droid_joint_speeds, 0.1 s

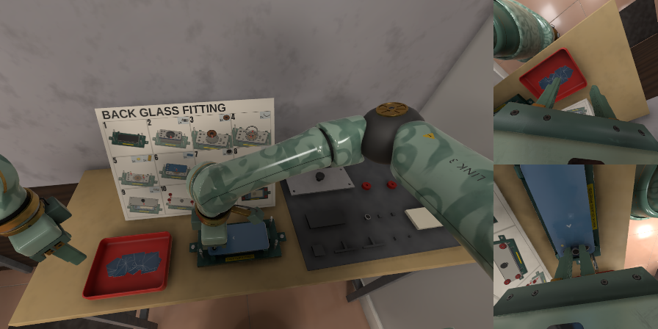R joints 88 8 -106 103 100 -83 32, 366 44 47, -1 11 -99, -100 0 1, 14. L joints 48 73 -46 133 117 -117 49, 346 317 128, -1 0 -100, 71 71 -1, 56. Torso joints 313. Base. Head -7 49. Camera 153 -9 546, 66 -8 -75, -12 -99 0

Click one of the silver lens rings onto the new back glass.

[0.00, 0.00, 0.00, 0.00, 0.00, 0.00, 0.00, 0.89, 0.00, 0.00, 0.00, 0.00, 0.00, 0.00, 0.00, 0.49, 0.000, 0.000, 0.000, 0.00, 0.00, 0.00]
